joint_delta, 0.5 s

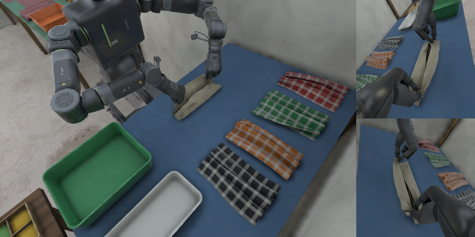R joints 78 34 -86 109 66 -62 40, 426 -19 66, -21 2 -98, 75 65 -15, 0, tips 15 39 125, 17 54 126, 6 45 64, -10 42 58, -21 41 52. L joints 61 53 -61 103 84 -68 -6, 449 193 65, -21 2 -98, -60 78 15, 0, tips 15 -37 125, 17 -51 126, 6 -45 65, -10 -42 58, -22 -41 52. Torso joints 272. Base. Camera 918 -437 740, -48 39 -79, 74 66 -12

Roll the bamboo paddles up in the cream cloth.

R512492502456556504460500t501510497i501489496m500500500r499499500l501499501 L520470500449520469485500t501491497i501509497m500500500r500501500l501501501 B500500500
